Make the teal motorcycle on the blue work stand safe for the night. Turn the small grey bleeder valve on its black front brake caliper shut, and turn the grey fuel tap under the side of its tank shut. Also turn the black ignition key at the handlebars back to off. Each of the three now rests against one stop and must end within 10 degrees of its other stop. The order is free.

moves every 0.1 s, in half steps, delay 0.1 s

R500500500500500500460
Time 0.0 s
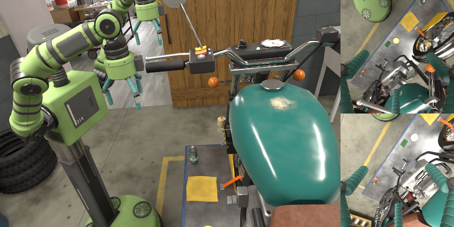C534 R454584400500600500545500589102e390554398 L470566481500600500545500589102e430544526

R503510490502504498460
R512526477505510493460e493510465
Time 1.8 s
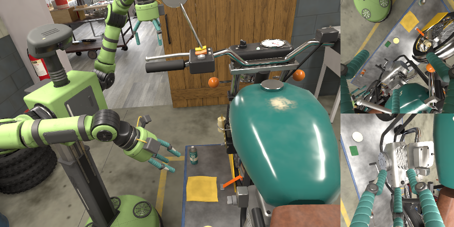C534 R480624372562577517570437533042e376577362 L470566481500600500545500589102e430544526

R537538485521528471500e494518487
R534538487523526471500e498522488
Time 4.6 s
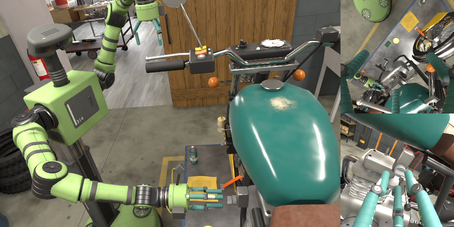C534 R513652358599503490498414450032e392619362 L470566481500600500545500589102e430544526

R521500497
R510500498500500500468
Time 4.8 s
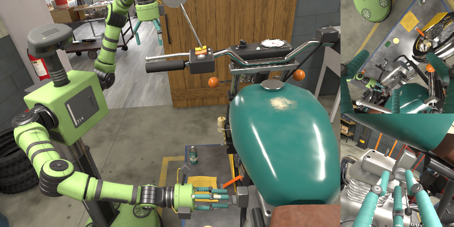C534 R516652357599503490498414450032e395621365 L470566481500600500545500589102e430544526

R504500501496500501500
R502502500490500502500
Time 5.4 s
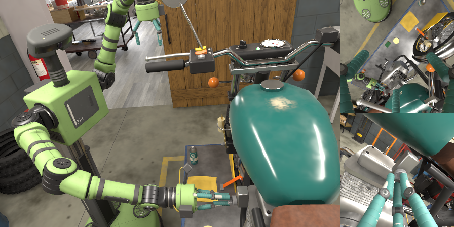C534 R517653357599503489500405469012e397621366 L470566481500600500545500589102e430544526

R500504498416496509500
R501504496416496509500e502496502
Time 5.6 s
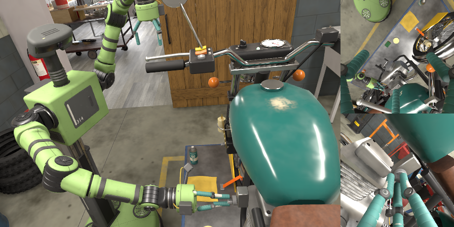C534 R517653357599503489502400494012e398619367 L470566481500600500545500589102e430544526

R501504496418496510500
R499502496418496510500e496502497
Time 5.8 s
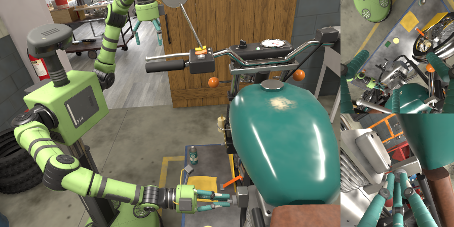C534 R517653357599502489505402520012e399619368 L470566481500600500545500589102e430544526

R499502496415496511500e500498498
R499502494415496511500
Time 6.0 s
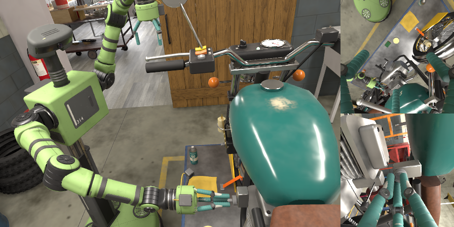C534 R517654356599502489507410543012e399619368 L470566481500600500545500589102e430545525

R499502494417496512500
R499500494422496510500
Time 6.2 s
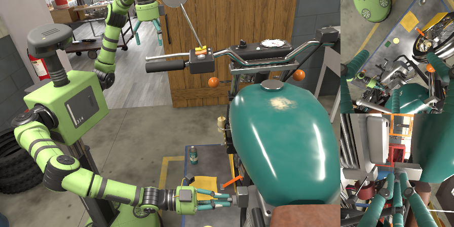C534 R517654356599502489509424565012e398619368 L470566481500600500545500589102e430544526

R499500496438498509500
R499500496456498508500
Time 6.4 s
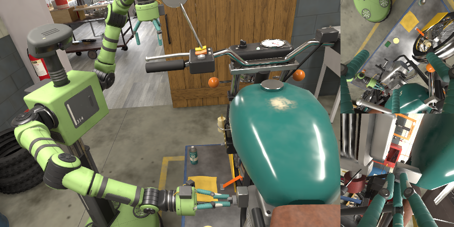C534 R517654356599502490510442581012e399618368 L470566481500600500545500589102e430544526

R500500498475498504500
R498500498483500504520
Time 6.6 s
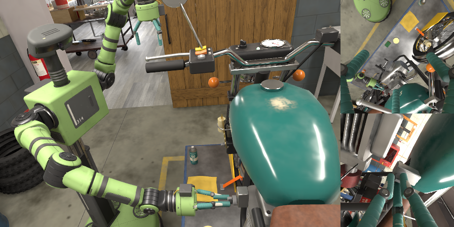C534 R517654355599503490510452587012e400617369 L470566481500600500545500589102e430544526

hold
R496500499
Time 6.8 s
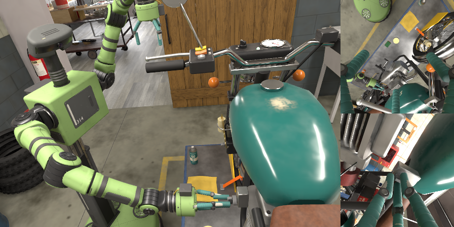C534 R516654355599503490510456589021e400617369 L470566481500600500545500589102e430544526

hold
hold
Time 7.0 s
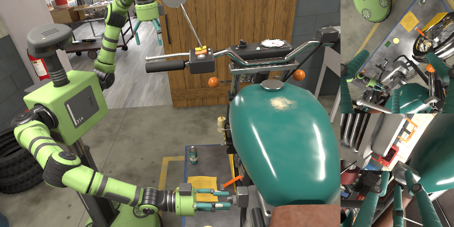C534 R516654355599503490511457590032e400616369 L470566481500600500545500589102e430544526

hold
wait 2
R481500503 L508518485494498501460
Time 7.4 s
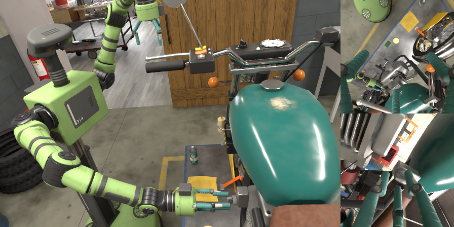C534 R516654355599503489511457590032e400616368 L470566481500600500545500589102e430544526

R461498504 L519538470487498504460e532520513
R432498506 L530564452481496505460e557536525
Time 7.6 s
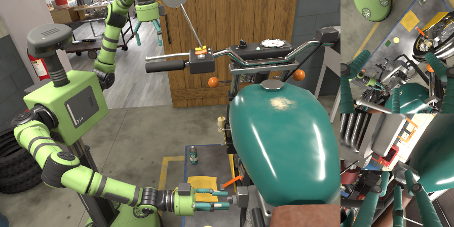C534 R514654356599503490511457590032e399616368 L471568480500600498545502589091e430544526

R416496507500498500540e442456455 L537578441475494506461e574552533
R405498510500498500540e445444461 L545594432467492507500e579564540
